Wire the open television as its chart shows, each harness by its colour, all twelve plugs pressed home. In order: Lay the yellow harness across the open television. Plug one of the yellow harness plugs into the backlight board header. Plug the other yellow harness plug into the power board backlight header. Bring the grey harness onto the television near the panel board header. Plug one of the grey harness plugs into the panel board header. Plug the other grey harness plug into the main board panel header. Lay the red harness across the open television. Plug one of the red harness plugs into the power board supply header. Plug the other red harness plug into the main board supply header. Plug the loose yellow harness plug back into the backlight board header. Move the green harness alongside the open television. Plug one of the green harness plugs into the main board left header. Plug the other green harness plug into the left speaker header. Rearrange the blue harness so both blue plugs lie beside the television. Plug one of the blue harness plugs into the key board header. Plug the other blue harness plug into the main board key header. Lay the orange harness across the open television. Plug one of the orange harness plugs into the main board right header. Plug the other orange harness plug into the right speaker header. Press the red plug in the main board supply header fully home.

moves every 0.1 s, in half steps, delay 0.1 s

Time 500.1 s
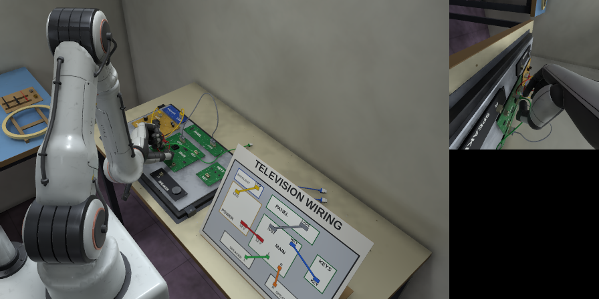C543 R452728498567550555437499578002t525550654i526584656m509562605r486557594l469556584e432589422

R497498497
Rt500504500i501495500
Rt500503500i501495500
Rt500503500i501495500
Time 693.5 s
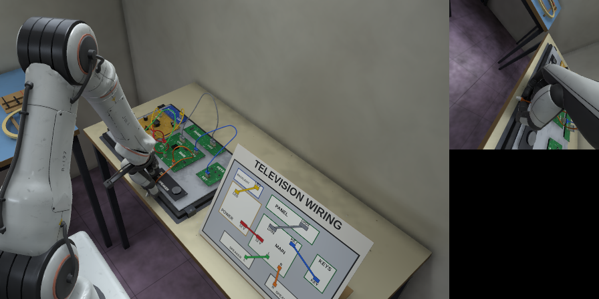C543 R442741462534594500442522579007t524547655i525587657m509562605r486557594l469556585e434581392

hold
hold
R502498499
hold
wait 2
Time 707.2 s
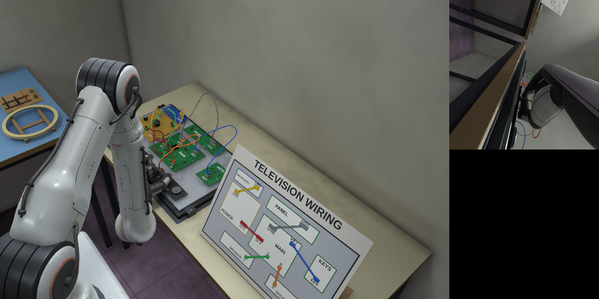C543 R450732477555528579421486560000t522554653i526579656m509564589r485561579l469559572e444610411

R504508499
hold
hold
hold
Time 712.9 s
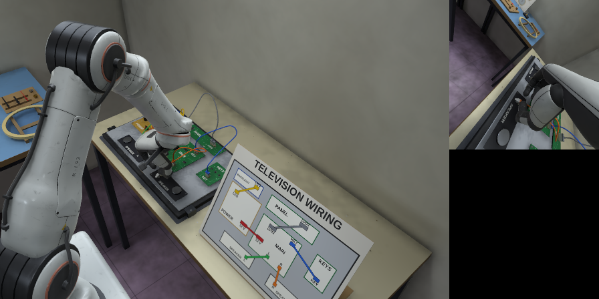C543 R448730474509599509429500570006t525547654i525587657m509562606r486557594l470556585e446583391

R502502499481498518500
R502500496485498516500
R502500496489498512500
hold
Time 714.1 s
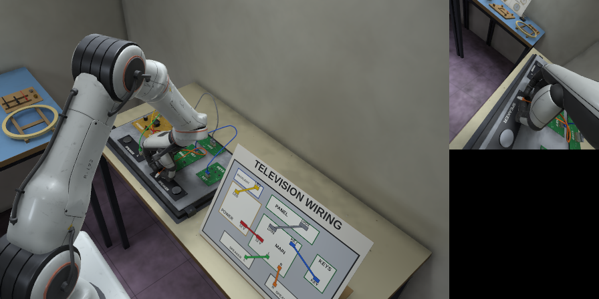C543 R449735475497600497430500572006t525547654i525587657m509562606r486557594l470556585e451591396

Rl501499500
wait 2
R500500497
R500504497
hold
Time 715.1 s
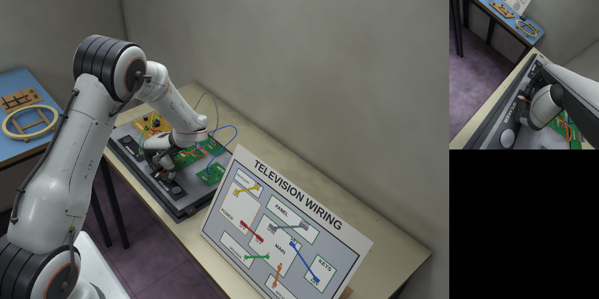C543 R449736475497600497430500572006t525547654i525587657m509562606r486557594l470556585e451592397

hold
hold
hold
Rl500500499
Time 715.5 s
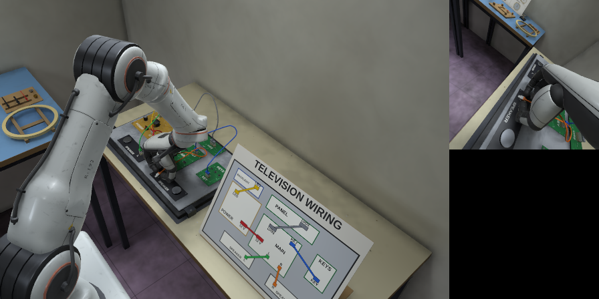C543 R449736475497600497430500572006t525547654i525587657m509562606r486557594l470556585e451592397

hold
Rl500499500
hold
Rt500504500i501495500
R497498497t500505500
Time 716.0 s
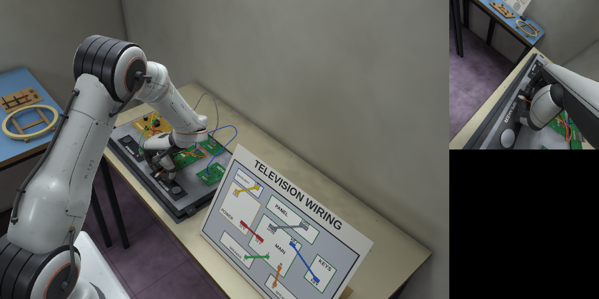C543 R449736475497600497430500572006t525547654i525587657m509562606r486557594l470555585e451592397

R496498495i501495500
Rt499498500i500495500
Rt500498500i500495500
Ri500495500
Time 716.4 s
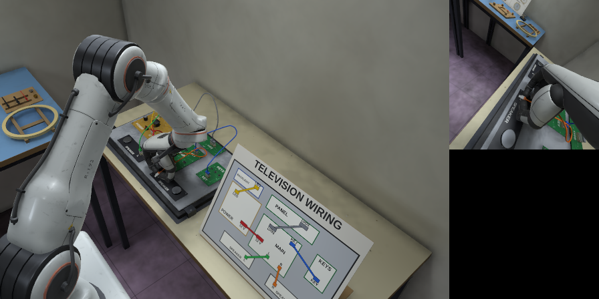C543 R449736475497600497430500572001t524549654i526580657m509562605r486557594l470555585e451592397

Rt500501500i500499499
Rt501505499i501497498m499500499r500500499l501501499
Rt501507498i501494497m500499495r500500496l501501496
Rt501508497i501493497
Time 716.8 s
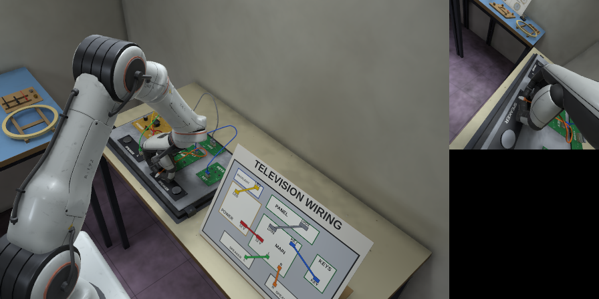C543 R448736475497600497430500572000t524550654i526578657m509562605r486557593l470556584e451592397

Rm500500495r500500496l501501496
Rm500500495r500500496l501501496
Ri501493497r500500496
Rm500500496r500501496l500501497
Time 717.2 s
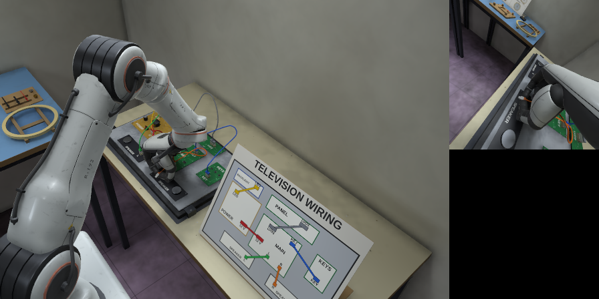C543 R449736475497600497430500572000t524550654i526577657m509562598r486557588l470557578e451592397

Rt501507497m500500496r500501496l500501497
hold
Rt501508497m500500496r500501496l500501497
R500496497
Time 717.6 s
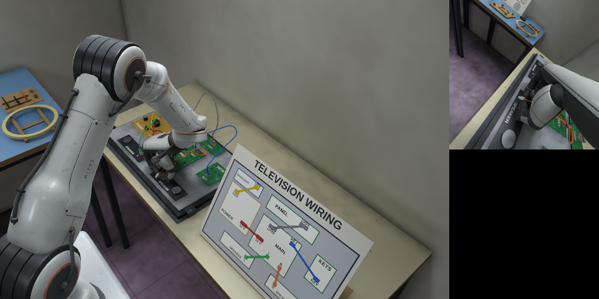C543 R449736475497600497430500572000t524550654i526577657m509562593r486558583l470558575e451592397

R500492497m500501497r499501497l500501498
R500486497
R499480496m500502498r499502499
R497478497
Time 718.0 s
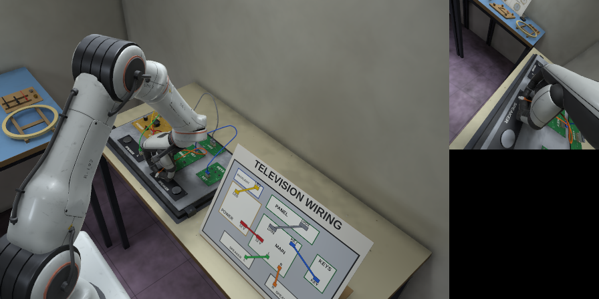C543 R449734475497600497430500572000t524551654i526577658m509563590r486559580l469559573e450590395

R496480495
R496484495
R499490496
hold
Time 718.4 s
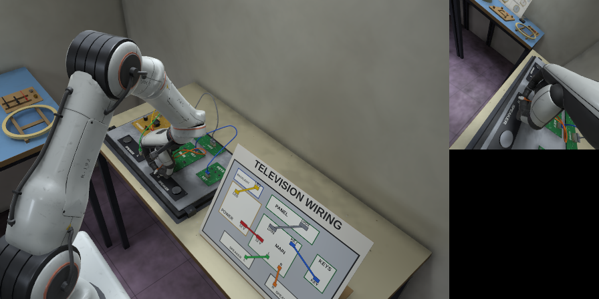C543 R448731474497600497430500572000t524551654i526577657m509564589r485560580l469559573e449588394

hold
hold
R499498498506500495500
R498496501514502488500t501508497i502492495r500501499
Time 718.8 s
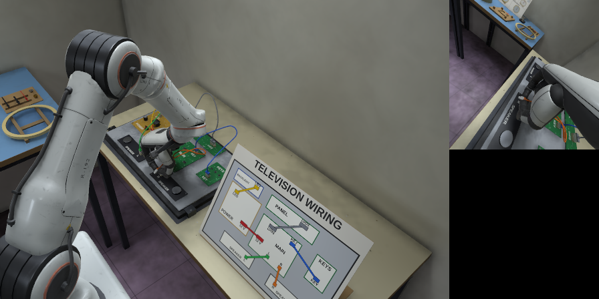C543 R448731474498600498430500572000t524551654i526577657m509564589r485560580l469559573e449588394

R497494500520502483500
R499494498523504478500
R499496496522504476500i501492496
R498496494520502478500
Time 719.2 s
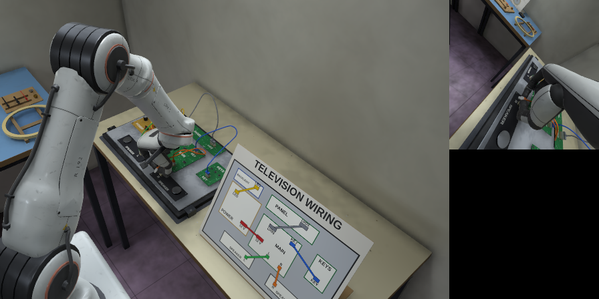C543 R449730476513598514432499574000t524551654i527577657m509564589r486561580l469559573e444582390

R499496496519502479500
R499496496517502480500
R500496494519502482500
R499496496519502482500
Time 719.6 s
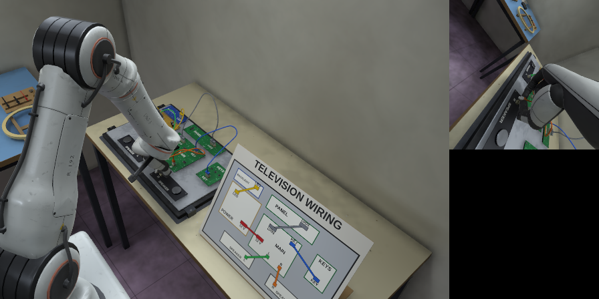C543 R449729476528592527433498575000t524551654i526577657m509564589r486561580l469559573e440579387

R500496497517502480500
R500496497516502481500
R500498497517504483500
R502500499519504482500
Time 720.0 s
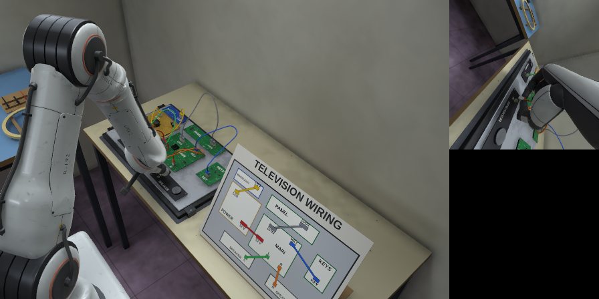C543 R449728476540584537435497576000t524551654i526577657m509564589r486561580l469559573e437579388

R501502502520502478500
R501500502522502476500
R503500500523504475500
R503500500525506474500
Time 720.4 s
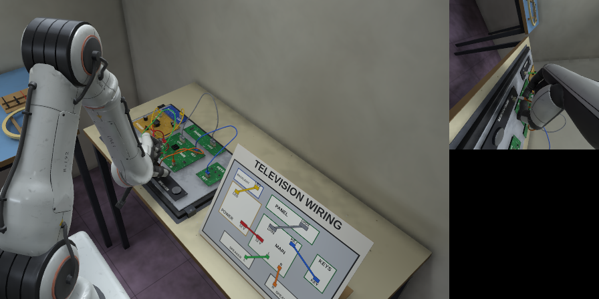C543 R450728477554569548436496577000t524551654i526577657m509564589r486561580l469559573e434582393

R503502500525504474500
R503500500522504473500
R502500499517504480500
R499500498512502487500
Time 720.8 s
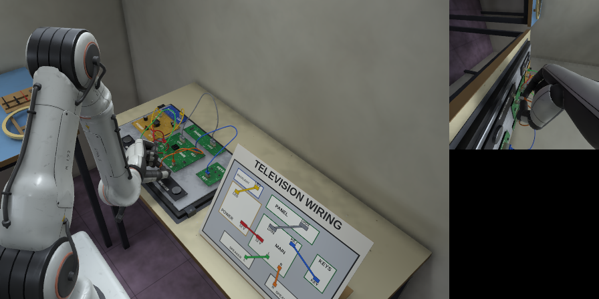C543 R451728478565552555438495578000t524551654i526577657m509564589r486561580l469559573e431589399

R500498500506500492500
R500498500
R499498498502500499500
R500498497
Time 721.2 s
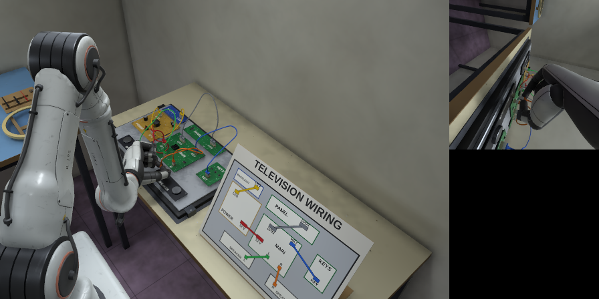C543 R451727478568547557438495578000t524551654i526577657m509564589r486561580l469559572e430592403

hold
hold
hold
R499502498507498496500t502510496i502491495
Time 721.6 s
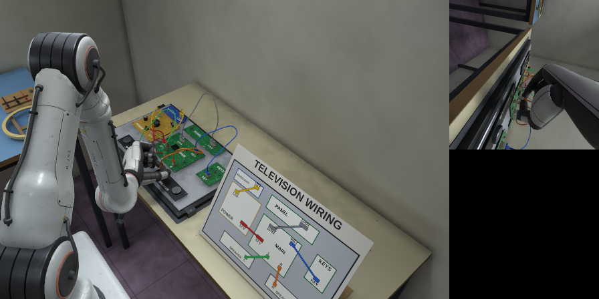C543 R452727478568546557438495578000t524551654i526577657m509564589r486561580l469559572e430592403

R497504497514498491500t502511495i502490494
R496506495517498489500
R496506495517496489500i502489494
R497506497
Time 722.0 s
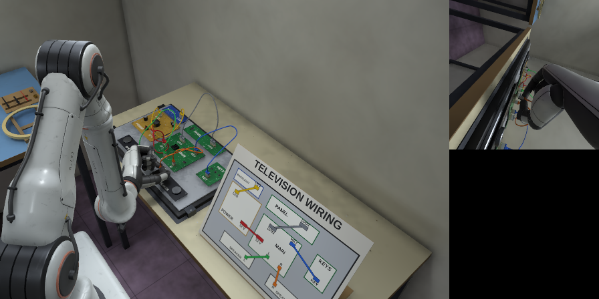C543 R451728478569537562436491576000t524552654i526577657m509564589r486561580l469559572e429598407

R500506497
R502502499502500499500
hold
hold
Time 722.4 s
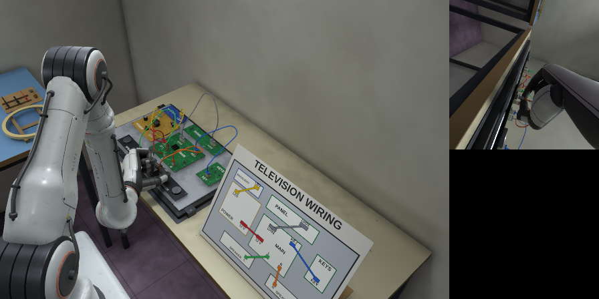C543 R451729478569533564435490575000t524552654i526577657m509564589r486561580l469559572e430602410

R500500497500498500500t502511495
R502500496501496502500
R502502496
R500504497
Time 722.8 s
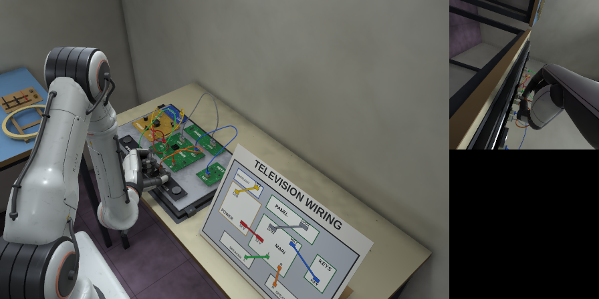C543 R451730478568534565434490574000t524552654i526577657m509564589r486561580l469559572e431603410

hold
R499504498
hold
hold
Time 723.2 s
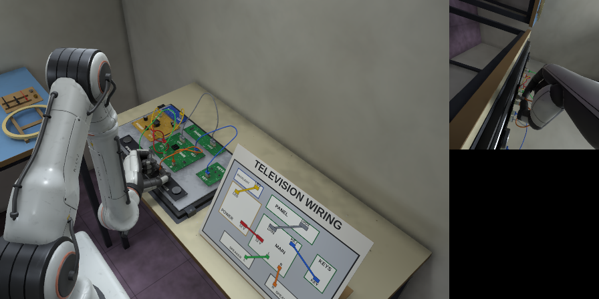C543 R451730478568534565434490574000t523552653i526577657m509564589r486561580l469559572e431604410

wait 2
R502502496501500502500t504512495i502488493
R502502496504500505500t504513495i502487493
Ri503487493
R502504496504500502500
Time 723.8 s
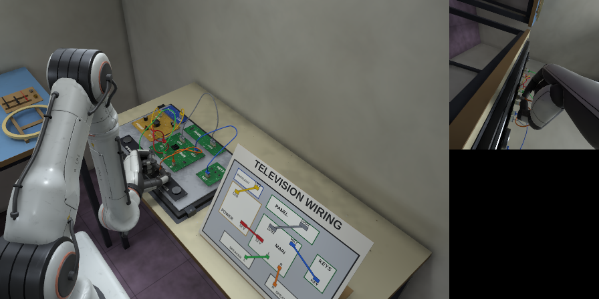C543 R451730478567534566434487574000t523552654i526577657m509564589r486561580l469559572e432604410

R499506496
hold
R502506496
hold
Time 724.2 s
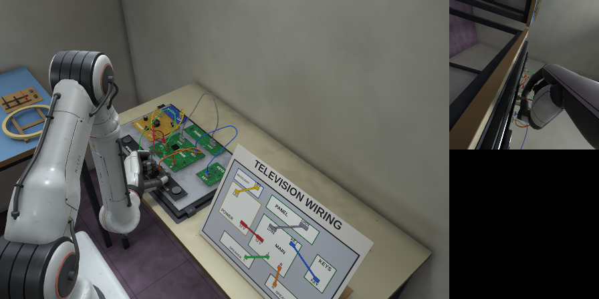C543 R451730478567533567434486574000t523553653i528577657m509564589r486561580l469559572e432605411

hold
hold
R502506493503500503500t506513494i501485491
R502506490505500506500t506514494i501484491
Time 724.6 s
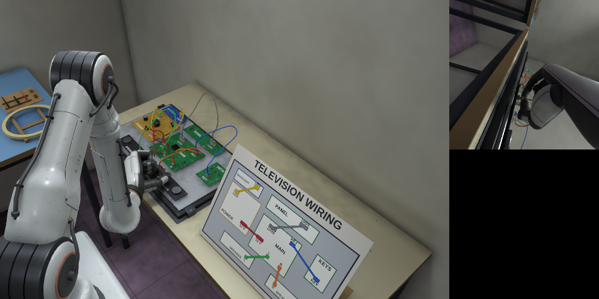C543 R451730478567533567434485574000t522553653i528577657m509564589r486561580l469559572e432606411

R502506490507500505500
R502508493505500503500
hold
R503510495501502502500
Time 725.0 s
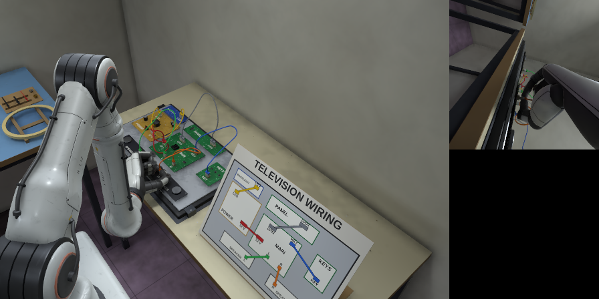C543 R451730477565533568434480573000t523553653i528577657m509564589r486561580l469559572e433608412

hold
hold
hold
R502508493500500500500t506517492i502481488
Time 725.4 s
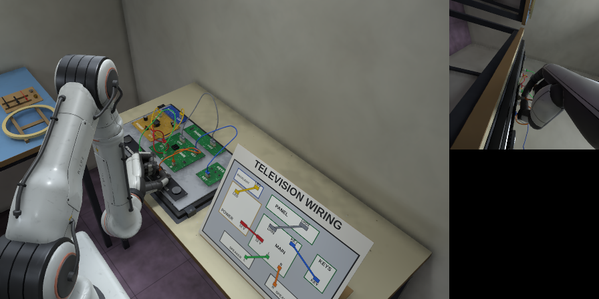C543 R451731477566533568435479573000t523553653i528578657m509564589r486561580l469559572e433608412

R502510493501500502500t507518492i503480488
R502512493503500503500
R503512495
hold
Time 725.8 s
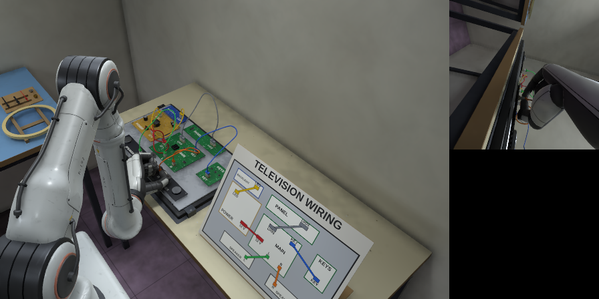C543 R451731477565533569435477572000t523553653i526578657m509564589r486561580l469559572e434610413

hold
R502512496499500498500t507520490i505479486
R502512496497500497500t507522489i505477485
R502512496496502495500
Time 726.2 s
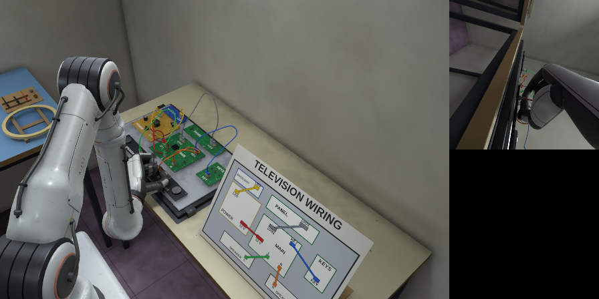C543 R451731477565533569435478572000t523553653i526578657m509564589r486561580l469559572e434610413

R502512496t508522490
R503512495
R503514495
Rt505521490
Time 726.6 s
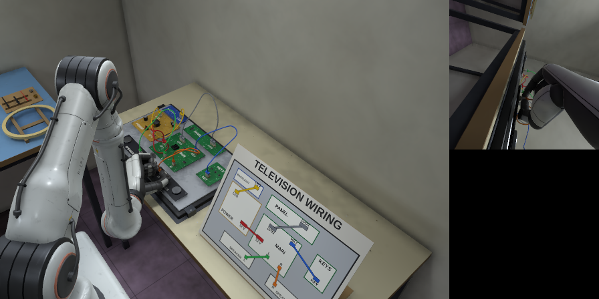C543 R451732477566533568435479573000t522554653i526578657m509564589r486561580l469559572e433609413

R503512495
hold
R503510495499500498500t507521490
hold
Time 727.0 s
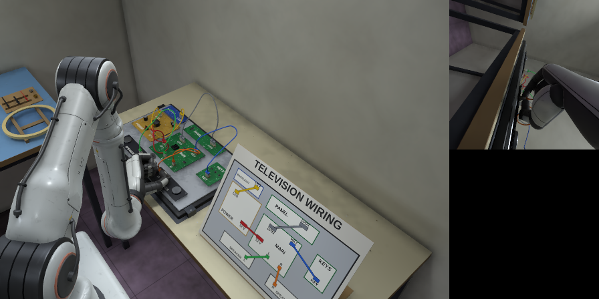C543 R451732477566533568435480573000t520554652i526578657m509564589r486561580l469559572e433610413

hold
hold
hold
R503504497t504511496i502487493
R502498499500500500500t500499500i500499500
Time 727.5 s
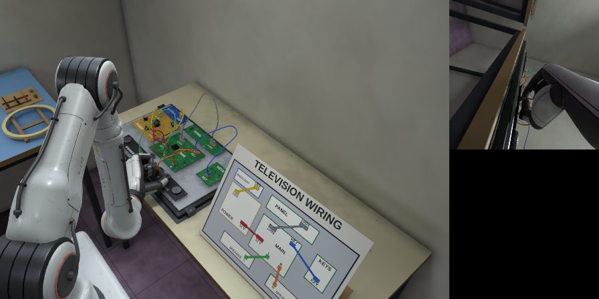C543 R451732477566533568434480573000t520555652i526578657m509564589r486561580l469559572e433609413

Ri500501500
Rt500499499i500501499
Rt500499499i500501499
Rt500498500i500502499
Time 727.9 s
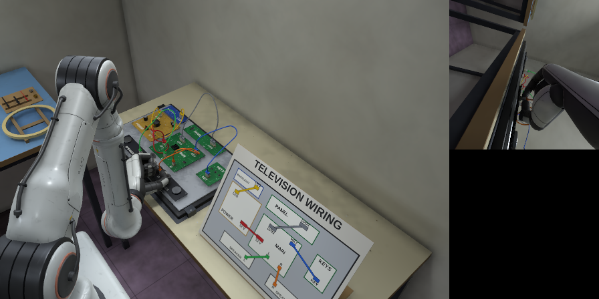C543 R451732477566533568434480573000t519552652i526580658m509564589r486561580l469559572e433609413

Rt500497500
Ri500502500
Rt501500500m500500501r500500501l500500501
Rt503501502i500502500m500499507r500497504l500500504
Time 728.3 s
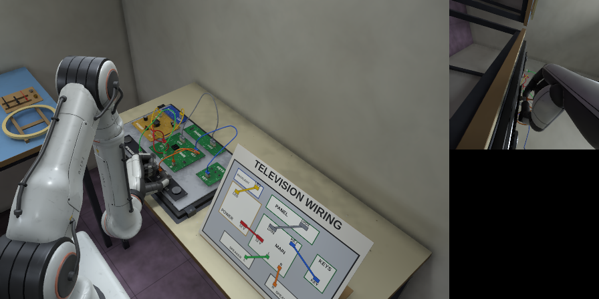C543 R451732477566533568434480573002t519549652i526582657m509564589r486561580l469559573e433609413

Rt504501502m500499508r500497508l500499505
Rt504500502m499500508r500499506l501497508
Rt502498501i499501500m499500508r500499504
Rm500498506r500500503l501498504
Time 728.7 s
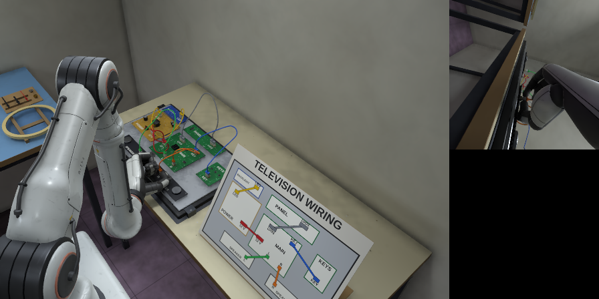C543 R451732477566533568434480573002t523550654i526584657m509563597r486558587l469558578e433609413

R499496498m500499505r500500503l501500502
R502490499493502501500i500500499r500500503l501500502
R502484499483502501500t501500500m500501502r500500503l501500502
R502480499477502501500m500500502r500500503
